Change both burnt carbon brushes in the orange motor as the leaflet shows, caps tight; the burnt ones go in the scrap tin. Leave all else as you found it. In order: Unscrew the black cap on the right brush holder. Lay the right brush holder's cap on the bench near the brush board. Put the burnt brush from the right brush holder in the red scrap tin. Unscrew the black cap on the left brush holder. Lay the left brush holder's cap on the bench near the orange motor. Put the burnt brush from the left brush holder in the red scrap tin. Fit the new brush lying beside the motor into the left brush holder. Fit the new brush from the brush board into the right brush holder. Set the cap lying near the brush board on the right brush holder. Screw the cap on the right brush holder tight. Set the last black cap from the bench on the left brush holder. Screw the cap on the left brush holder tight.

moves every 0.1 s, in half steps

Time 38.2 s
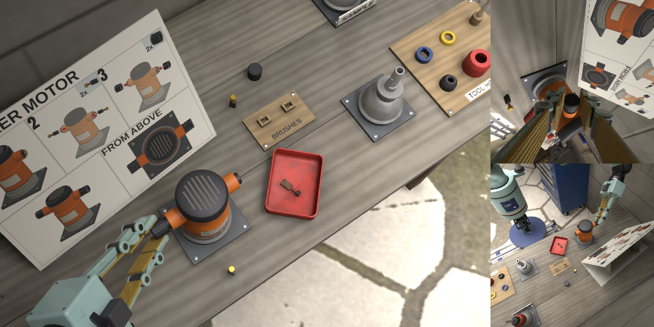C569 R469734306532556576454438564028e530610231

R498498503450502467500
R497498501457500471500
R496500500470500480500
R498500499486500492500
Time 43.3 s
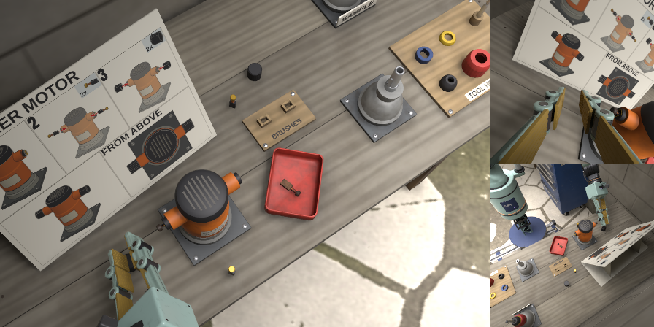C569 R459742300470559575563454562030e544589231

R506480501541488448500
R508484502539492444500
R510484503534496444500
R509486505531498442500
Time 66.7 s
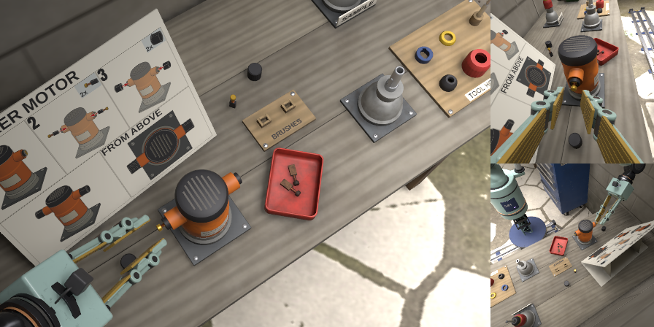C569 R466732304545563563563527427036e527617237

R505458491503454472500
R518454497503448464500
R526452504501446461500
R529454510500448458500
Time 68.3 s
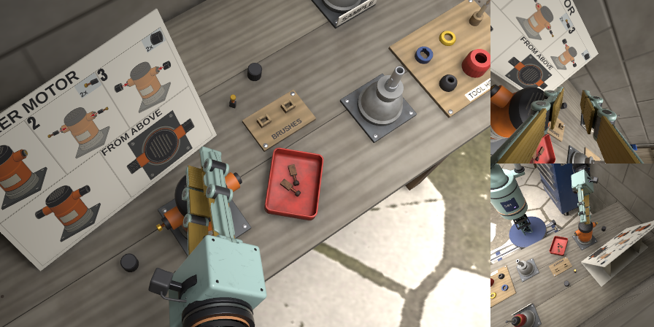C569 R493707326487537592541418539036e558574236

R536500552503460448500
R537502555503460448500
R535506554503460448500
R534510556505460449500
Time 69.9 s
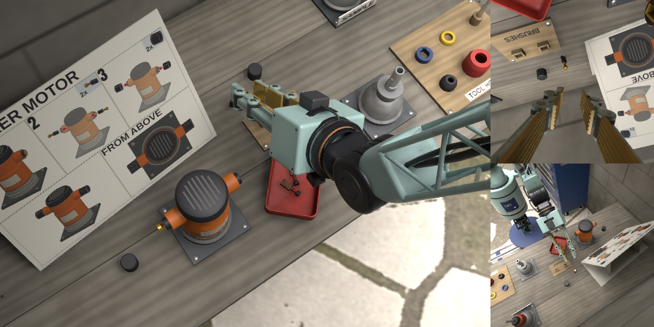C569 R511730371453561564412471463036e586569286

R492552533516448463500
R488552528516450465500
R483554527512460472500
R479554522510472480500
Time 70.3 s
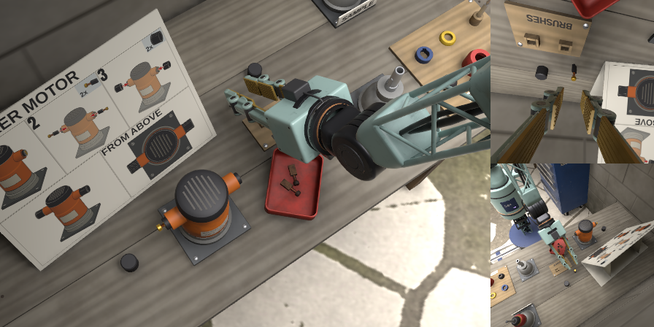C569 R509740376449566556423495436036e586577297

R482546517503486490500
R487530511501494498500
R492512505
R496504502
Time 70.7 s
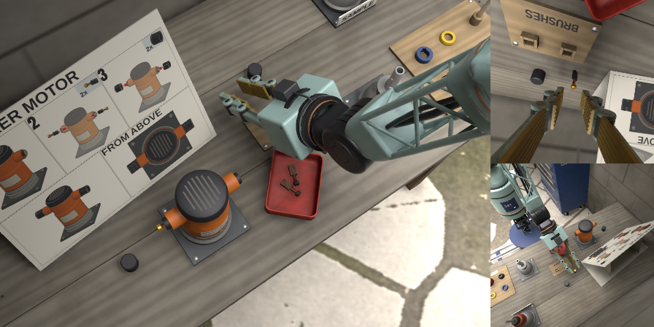C569 R506747379449567553428500430036e583582301

hold
hold
R499500502500496500500
R499500502500488500500
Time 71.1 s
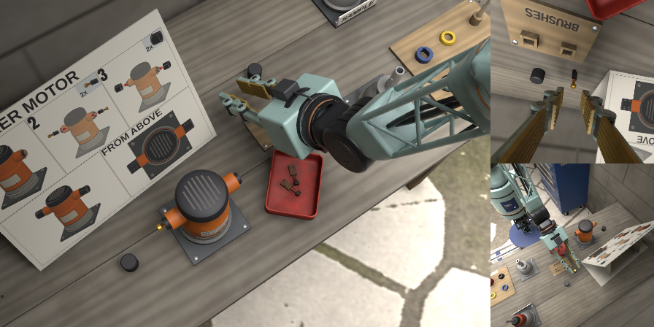C569 R506747379447567553430500429036e583582302

R501504503500480500500
R500508504499478502500
R497514505499482502500
R494518506499488502500
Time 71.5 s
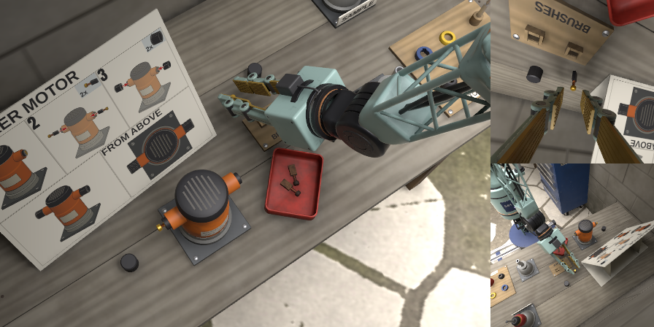C569 R505749380442567546438501421036e587584307

R494516506499492502500
R497510505
hold
R498502499
hold
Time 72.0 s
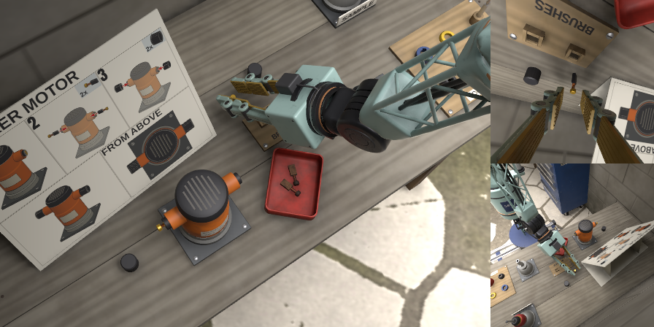C569 R504751381440567544441500419036e587586310

R500500500500500500464
hold
R500500500
hold
hold
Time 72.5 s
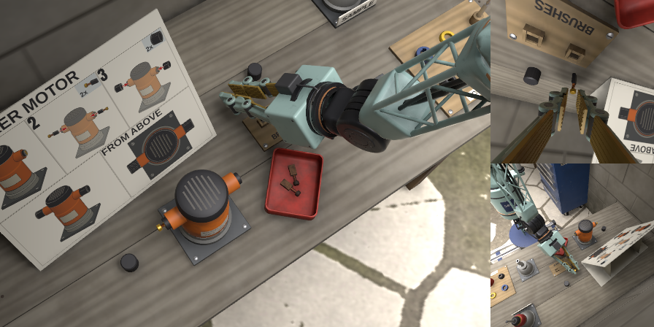C569 R504751381440567544441500419012e587586310

hold
hold
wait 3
R500490500
R501478498504496498500
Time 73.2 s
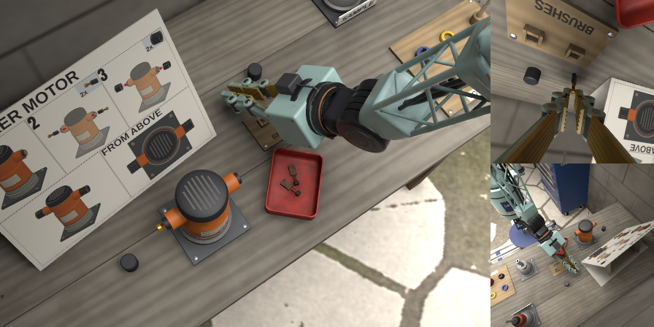C569 R504751381440567544441500419010e587586309

R503468495510484495500
R505468491520470491500
R508474486526456488500
R511482481532448486500
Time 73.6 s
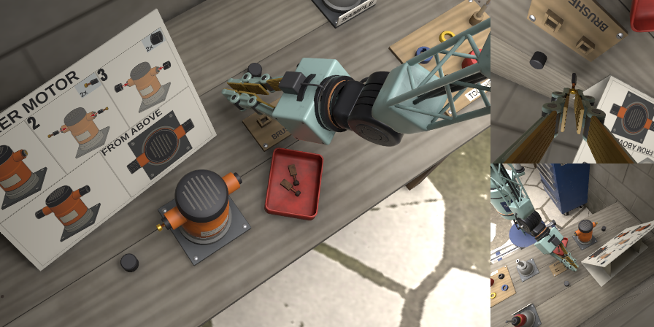C569 R505744379436565541459515410010e591582308

R512486480535444489500
R512486480537442490500
R514488478536442491500
R514488478535442493500
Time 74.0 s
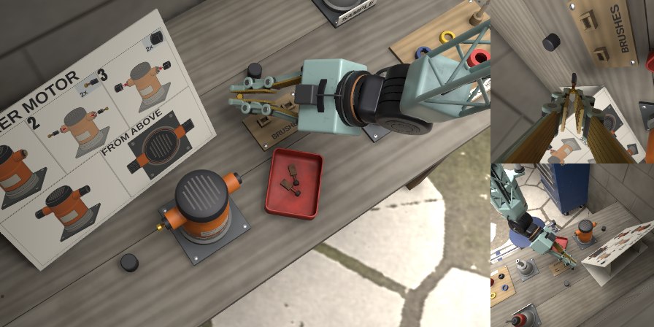C569 R508741375428562531499543410010e597580312

R515490479535442493500
R516490477535442496500
R516492477536442499500
R516492477538442500500
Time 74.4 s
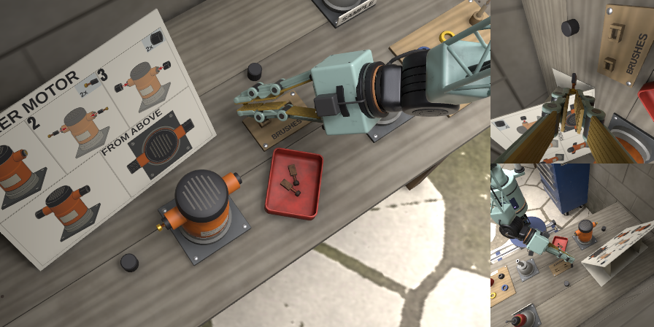C569 R511739371422560518531562428010e604581317

R516494477538442500500
R515494476537442501500
R515494476537444504500
R516494477536444506500
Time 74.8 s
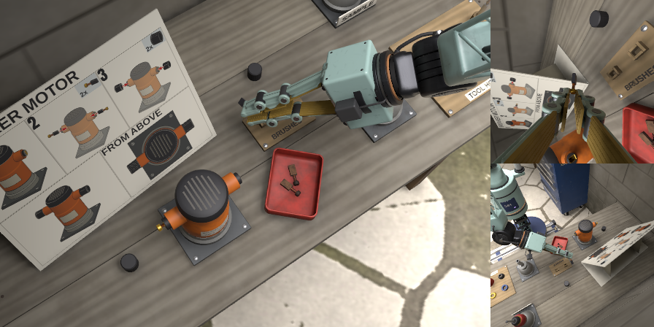C569 R514738366418557502553578467010e609582322

R516496477538444507500
R514498478538442507500
R513496475537442508500
R514494478537442508500
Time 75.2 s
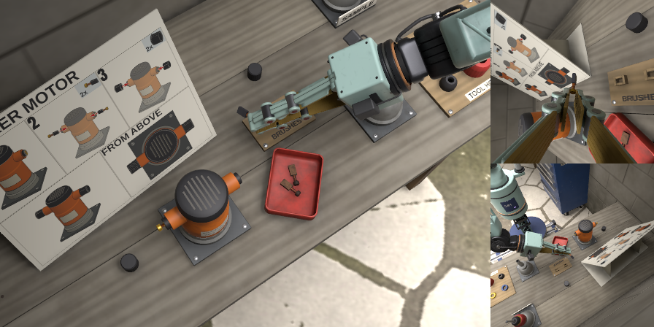C569 R517737360419556483553583519010e612585326

R514496478536444510500
R512498477534444509500
R510498476533442511500
R509496477535442512500
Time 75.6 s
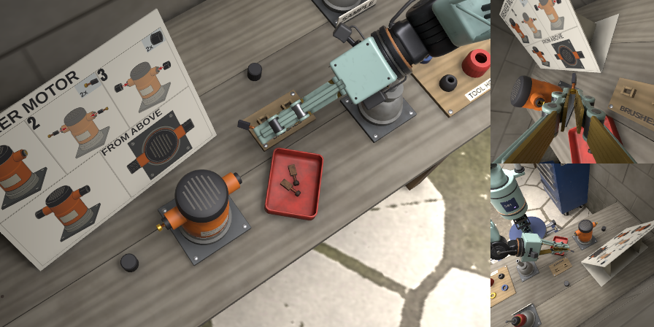C569 R520736355425557466531575558010e612587329

R507496476535442512500
R508496475533442511500
R507496476531442510500
R505496477530442512500
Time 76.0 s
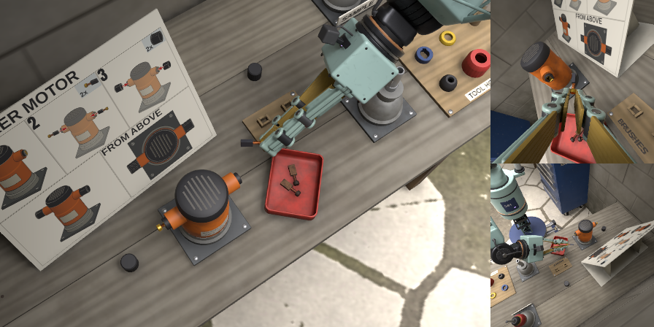C569 R521735351436561454499560580010e609589328

R503496476530440512500
R500496477529442510500
R496496476523450509500
R490498478516462505500
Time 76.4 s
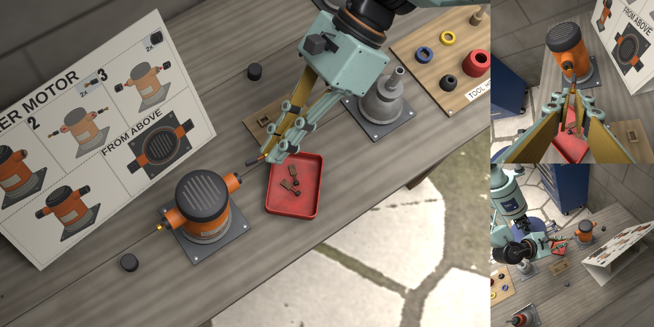C569 R522734345454568443456538582010e603589325

R485500482508478502500
R486500489503490502500
hold
hold
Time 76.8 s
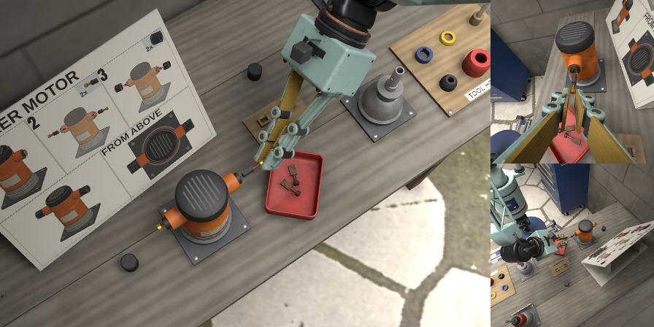C569 R520734343460570441447534578010e600590324

hold
R496498495500502500500
R492498490
R487498490
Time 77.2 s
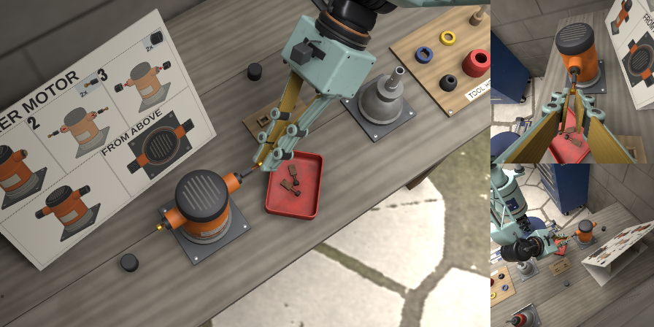C569 R519734342459570442448534578010e600590323

R490500494
R495500497
hold
R500500500
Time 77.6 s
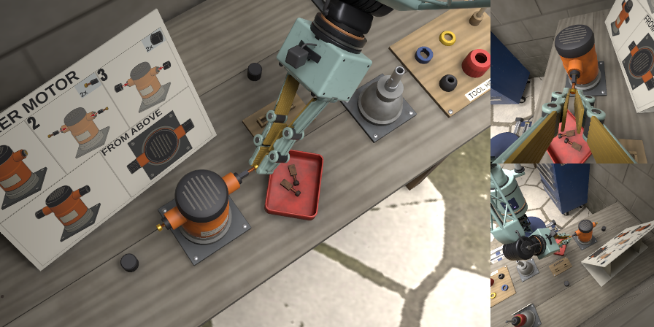C569 R517734341459570442448534578010e599589322

hold
R498500499
R491500495
R486500489
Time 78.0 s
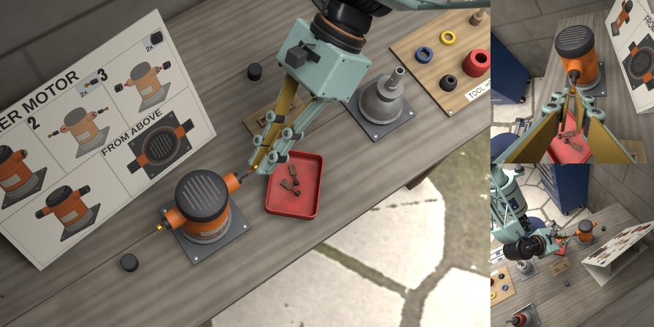C569 R517734340459570442448534578010e598590322

R479500485
R477500484
R481500486
R489500491502502501500
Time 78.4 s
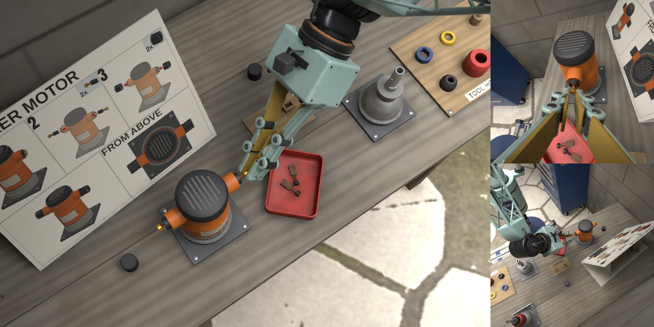C569 R512734337459570442448534578010e595590320

hold
R498498499
hold
hold
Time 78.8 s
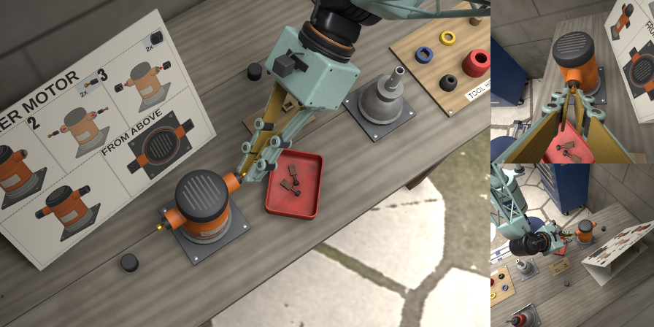C569 R512734337459571443448534579010e596589319

R498500499499500502519
hold
hold
hold
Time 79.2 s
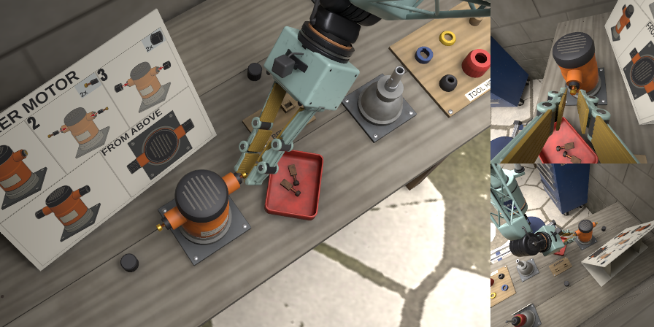C569 R512734337458570442448534579029e596589320

hold
hold
hold
hold
R510500511500502500500
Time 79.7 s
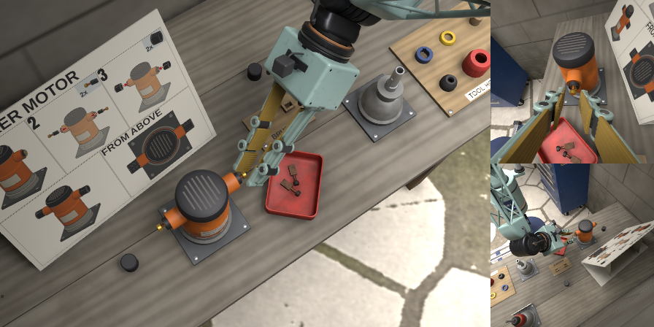C569 R512734337458570442448534579030e596589320

R521502522499506502518
R530504547499520509500
R530508565500536516500
R529510583505550519500
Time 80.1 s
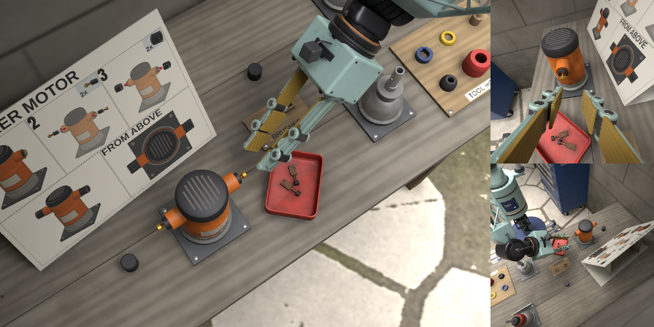C569 R518735348443566451461531587046e603588324

R522514595510560518500
R515514598513562513500
R511518601517560506500
R509520601521556501500
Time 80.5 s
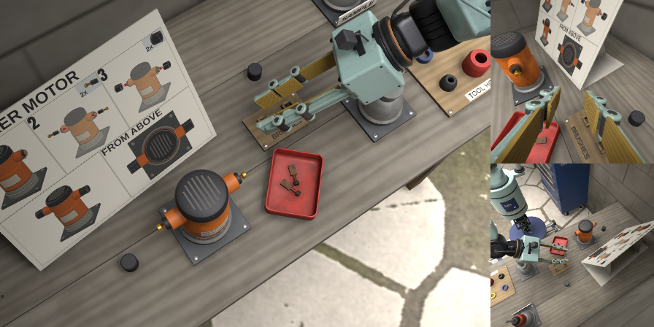C569 R520738369424563485498520598048e613585327

R505520599522552495500
R502526600521550489500
R498530595520548486500
R494536587518542485500
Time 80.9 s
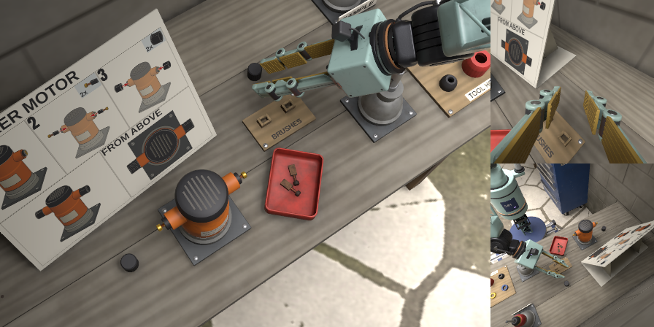C569 R521744389428567517530508595048e611584325

R490540574515536483500
R488538551510526487500
R488530528
R493516512507508497500
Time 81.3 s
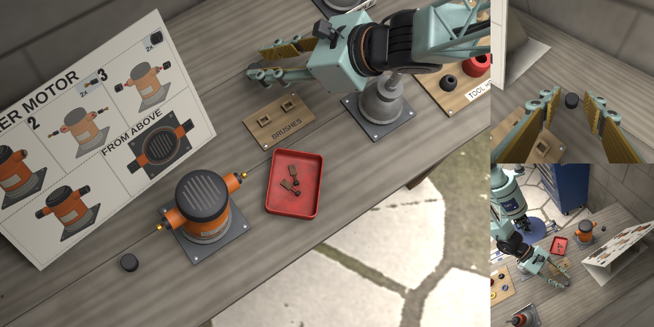C569 R519752399436571529543502590048e604588325

hold
hold
hold
R496508502
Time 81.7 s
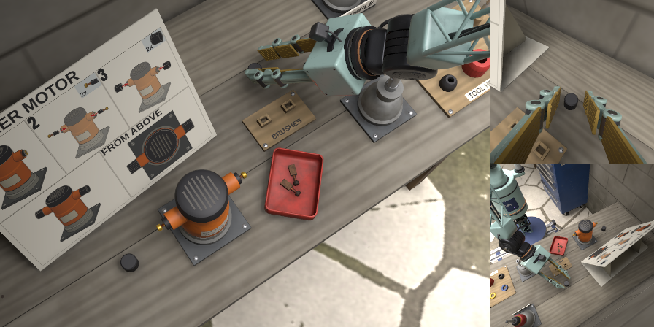C569 R518752399436571531544500590048e603588324

R491516504500500500500
R487526506
R486530508
R490524505
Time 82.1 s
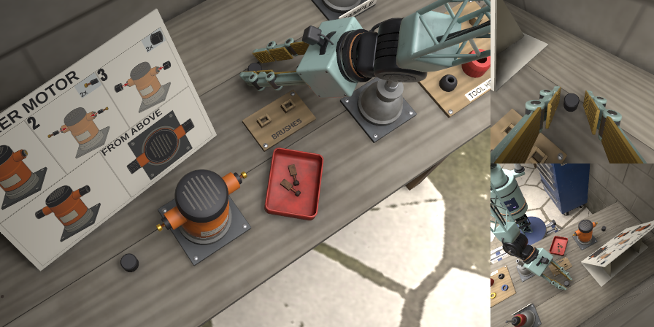C569 R516756400436571531544500590048e601593326

R493514503
R497502501
hold
hold
R500500500500500500460
